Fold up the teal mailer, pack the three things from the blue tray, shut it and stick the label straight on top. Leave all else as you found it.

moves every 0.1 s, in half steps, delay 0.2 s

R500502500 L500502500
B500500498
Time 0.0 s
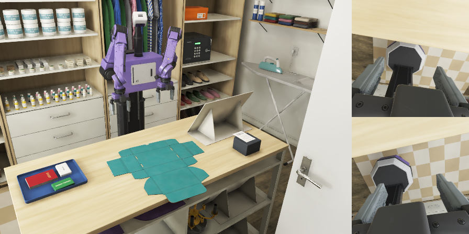C526 R418699668500600500416500445094e412587728 L487689697500600500416501445094e499593769

B500500492
B500500484
B500500476
B500500469
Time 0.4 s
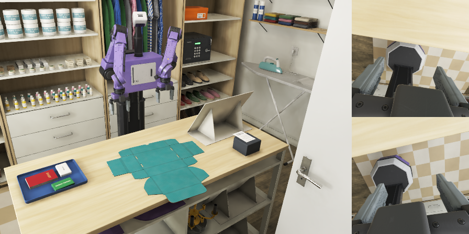C526 R417699668500600500416500446094e411587729 L486689697500600500415500447094e499593768

L498502499 B500500461
R498502501 B500500454
L498502499 B500500448
B500500442
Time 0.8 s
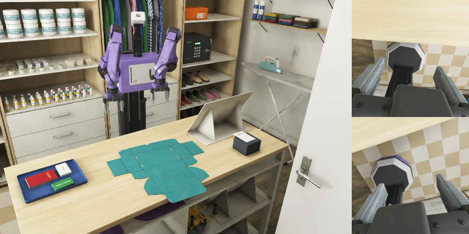C526 R405699670500600500411500455094e406587730 L477689691500600500411501455094e497593762

R498504499 B500500436
B500500431
B500500427
R498502501 B500500423
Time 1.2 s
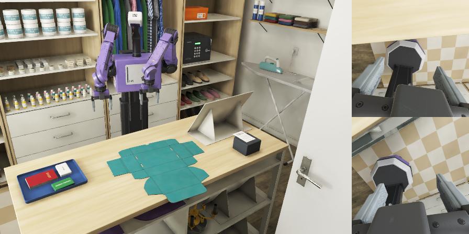C526 R385699676500600500404500471094e397587735 L459689684500600500404501472094e492593751

B500500419
L498502501 B500500417
B500500416
B500500415
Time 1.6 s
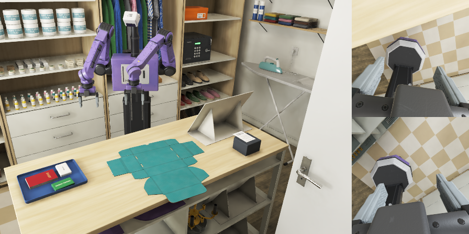C526 R361699689500600500400500494094e386587743 L435689680501600500400501494094e483593737

B500500414
B500500414
B500500415
B500500418
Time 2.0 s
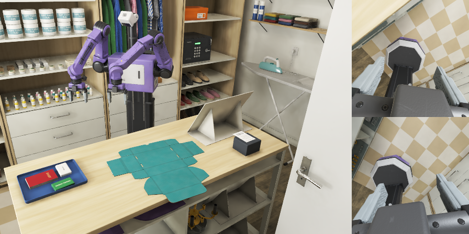C526 R339699709500600500402500519094e377587755 L408689682501600500402501520094e469593725

B500500421
B500500424
B500500427
B500500432
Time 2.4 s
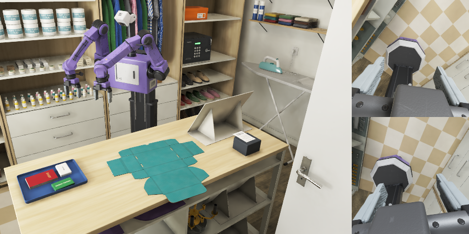C526 R323699732500600500409500542094e371587768 L384689690501600500409501542094e453593717

L502502499 B500500438
R501502498 B500500444
B500500450
B500500457
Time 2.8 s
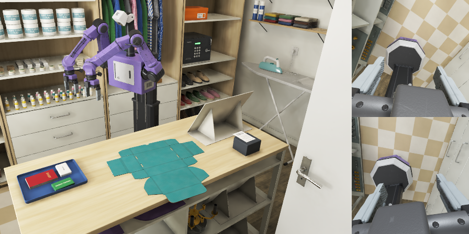C526 R315699754500600500419500559094e369587780 L366689700501600500419501559094e439593714

B500500464
B500500472
R501502498 B500500479
L502502499 B500500487
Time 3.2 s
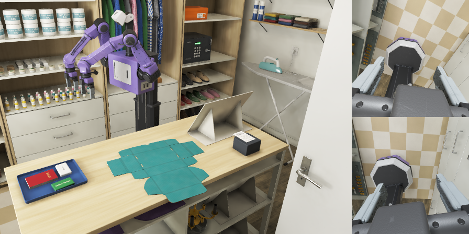C526 R312699768500600500427500568094e369587788 L357689708501600500427501569094e430593713

R503502497
B505500500
B515500501
B527500501
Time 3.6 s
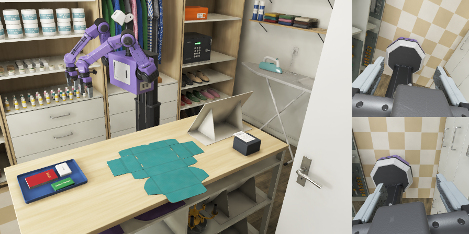C526 R311699771500600500429500570094e369587791 L354688710501600500429501571094e427593713

B537500501
B546500501
B554500501
B560500501
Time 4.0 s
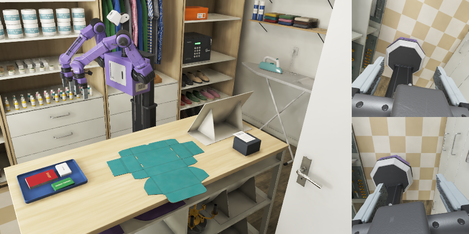C526 R303699763500600500429500570094e362587783 L346688702500600499429501571094e420593706

B564500501
L499504498 B568500500
B569500500
B568500501
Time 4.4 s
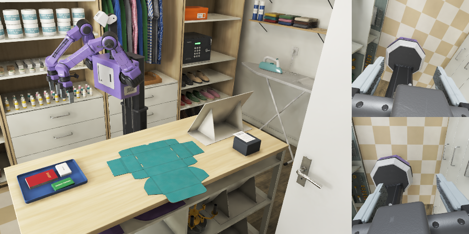C526 R285699744500600500429500570094e345587766 L328688683500600500429501571094e403593688

B565500501
B561500501
B555500501
B548500501
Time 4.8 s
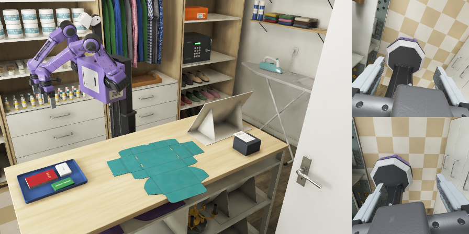C526 R264699723500600500429500570094e325587745 L308689662501600500429501571094e383593668

B539500500
B528500500
B517500500
hold
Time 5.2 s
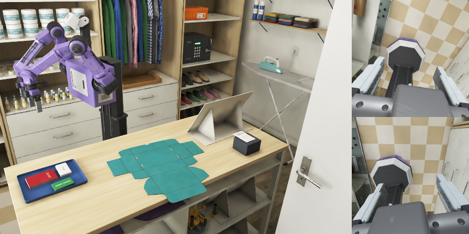C526 R251699709500600500429500570094e310587730 L294689648501600500429501570094e368593653

B501500504
B500500511
R500502500 B500500519
B500500526
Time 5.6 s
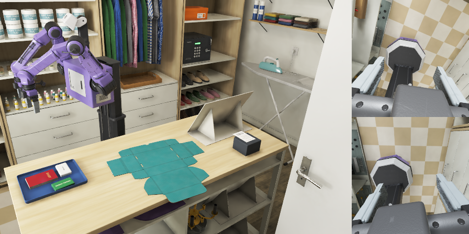C526 R250699707500600500428500569094e307587727 L293688646501600500428501570094e365593650

L501504496 B501500533
R501502498 B501500540
B501500547
B501500553
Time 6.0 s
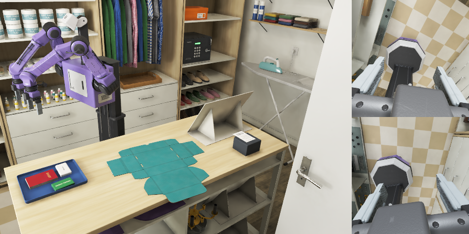C526 R251699697500600500423500563094e307587722 L300689640501600500423501564094e370593650

B501500559
R501502498 L501502498 B502500564
B502500568
L502502499 B502500573
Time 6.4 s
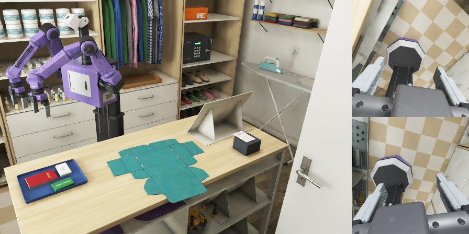C526 R256699678500600500413500550094e307588713 L314689630501600500414501550094e381593651

B502500577
R502502501 B502500580
B502500582
B502500584
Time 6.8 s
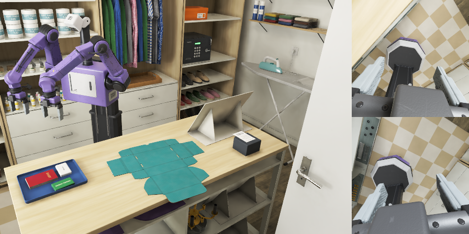C526 R268699654500600500405500530094e310588700 L335689620501600500405501531094e396593655

B502500586
B502500587
B502500587
B502500586
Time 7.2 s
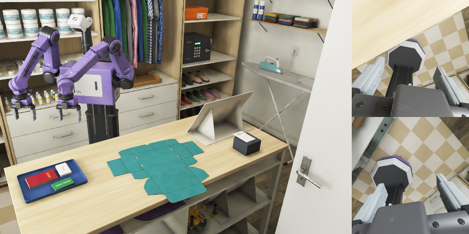C526 R288699631500600500400500505094e317588686 L361689614501600500400501506094e411593663

R500502500 B502500585
B502500583
B502500580
B502500577
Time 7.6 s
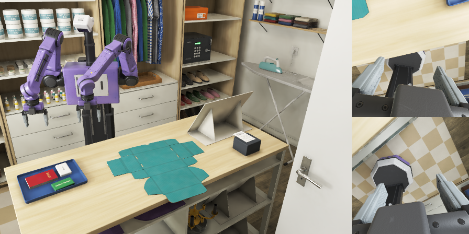C526 R312699614500600500402500480094e327588674 L387689616500600500402501481094e424593676

B502500573
B502500568
B502500563
B501500558
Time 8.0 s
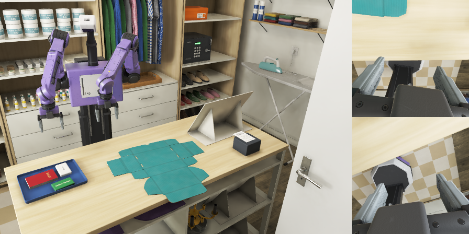C526 R338699604500600500409500459094e339588666 L410689622500600500409500459094e432593689

B501500553
R498502501 B501500546
L498502499 B501500540
B501500533
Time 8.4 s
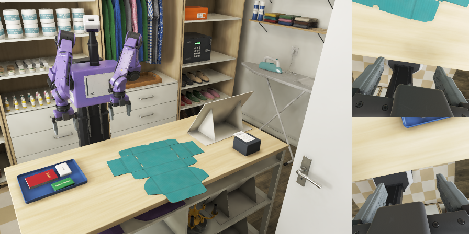C526 R357699600500600500417500444094e349588661 L426689631500600500417500445094e437593701

B501500526
L498502499 B501500518
R496502499 L498502499 B500500510
hold
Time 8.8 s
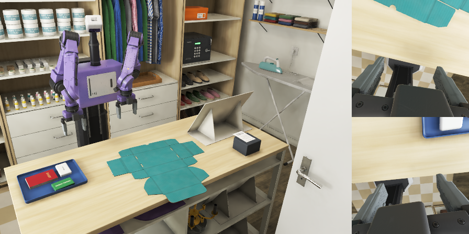C526 R368699600500600500422500437094e355588659 L434689636500600500422500437094e438593708

hold
hold
hold
R502504501
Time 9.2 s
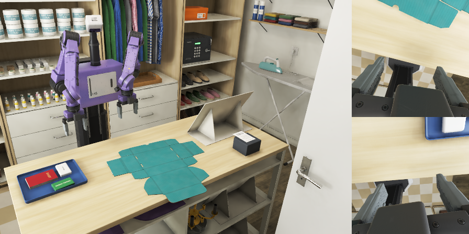C526 R369699600500600500423500436094e356587659 L434689637500600500423501436094e438593709

hold
hold
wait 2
L500502500499502502500
L501500498499506504500e523502508
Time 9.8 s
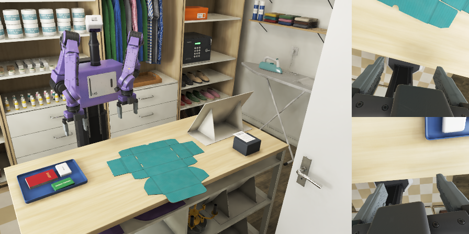C526 R369699600500600500423500436094e356587659 L434689637500600500423501437094e438593709

L501498498496514507500e544506512
L503494495495520511500e568512516
L509490490490526514500e589520522
L520488487485528517500e607534526
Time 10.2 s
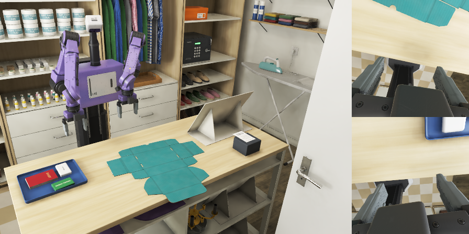C526 R369699600500600500423500436094e356588659 L434688636498600499419498441094e442593710

L535486484481528518500e621548536
L554486483477526517500e628562546
L575488481472522513500e628576555
L598492482468518510500e621588565
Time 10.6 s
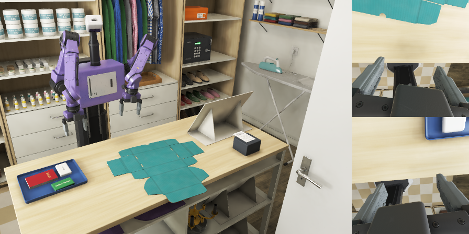C526 R369699600500600500423500436094e355587659 L438685634487599492412485456094e459599713

L621498489467510506500e611598575
L639504499469504500500e596602583
L650514511470496496500e578600589
L655522524475490491500e559592590
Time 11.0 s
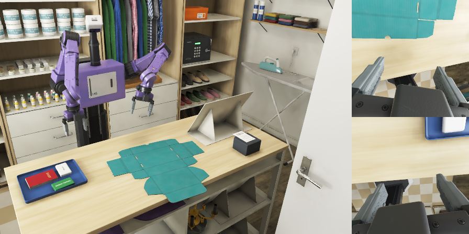C526 R369699600500600500423500436094e355588659 L456684631480595475409472469094e481614724

L650526535480486489500e543582588
L636528542485486488500e529570580
L615526541489488487500e518556567
L588524536492490490500e509540552
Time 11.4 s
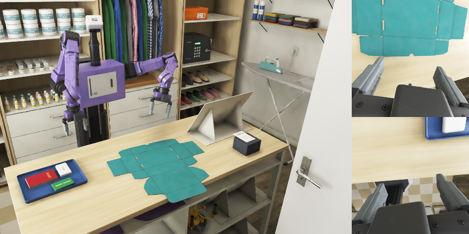C526 R369699600500600500423500436094e355588659 L483687636486591461409472469094e493631739

L557516526496492493500e504524532
L529510514
hold
hold
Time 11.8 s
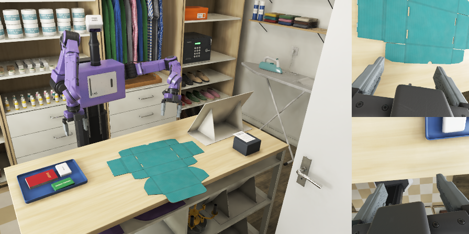C526 R369699600500600500423500436094e356587659 L497690642493589456410475465094e496640749

hold
hold
hold
L498504499
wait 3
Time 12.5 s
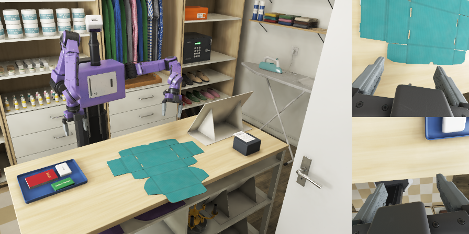C526 R369699600500600500423500436094e356587659 L498690642493589456410476464094e496641750

hold
R499504502
R500510506501500502500e494498498
R504518516505498505500e490498489
R508528525508496510500e483498477
R515536531509496513500e478498465
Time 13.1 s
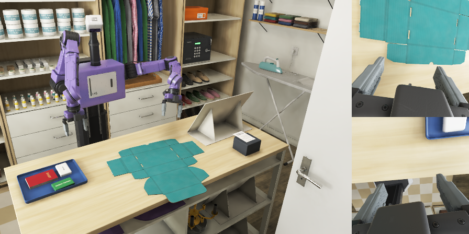C526 R369700600499600500423500436094e355587659 L498691642493589456410476464094e496641750

R521540537507494512500e472498455
R532542542506492510500e469500446
R545540543502490507500e463502438
R561534543498488499500e456508431
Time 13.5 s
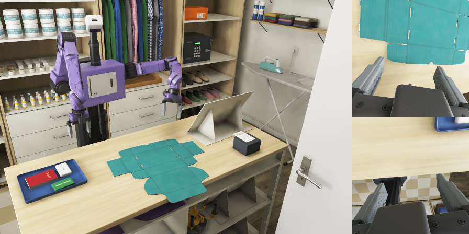C526 R372705606492600505425497434094e353588652 L498691642493589456410476464094e496641750

R580526542496488491500e452512425
R599518547494488482500e449522418
R612510554497488481500e452536407
R621500557497488479500e457552396
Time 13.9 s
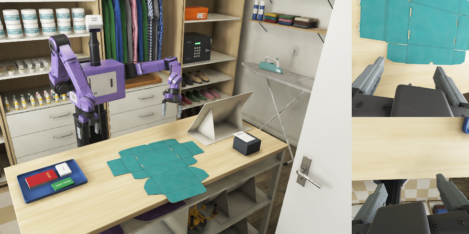C526 R383711614492600504430497429094e347589640 L498691642493589456410476464094e496641750

R625486545496492476500e461568388
R624472524493500471500e463578391
R620456499488512466500e462584401
R611444471487524462500e460584415
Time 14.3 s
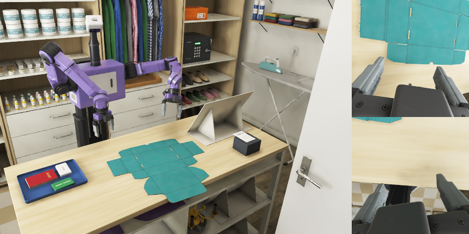C526 R404710623504600501435504424094e341597623 L498691642493589456410476464094e496641750

R598434449486532459500e459580429
R581434435487536462500e461572444
R563438432489536464500e465560460
R544450437491530471500e470546471
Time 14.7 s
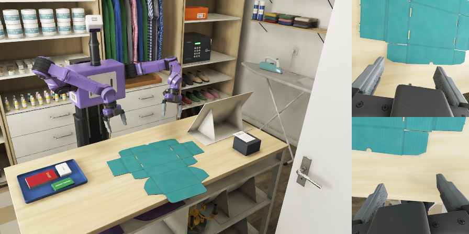C526 R423700618525596492427513433094e336612607 L498691642493589456410476464094e496641750

R527464451494522478500e478532482
R513480473495514486500e486516492
Re492506498
hold
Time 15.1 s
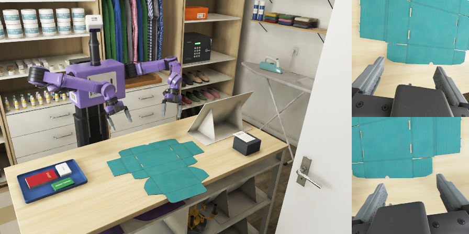C526 R431691608539590481420523445094e331621601 L498691642493589456410476464094e496641750

R500502500
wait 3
R500502500
R500504500
hold
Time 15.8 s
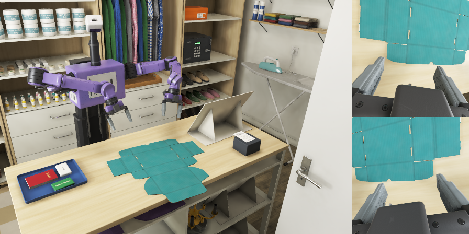C526 R431690607540589480419524447094e330623600 L498691642493589456410476464094e496641750

hold
R506520487500500500460 L505518489500500500460
R513538474500500500460 L513538474500500500460
R525568453499500502460 L527568453501500498460
R533590436499500502460e536544483 L535590437501500498460
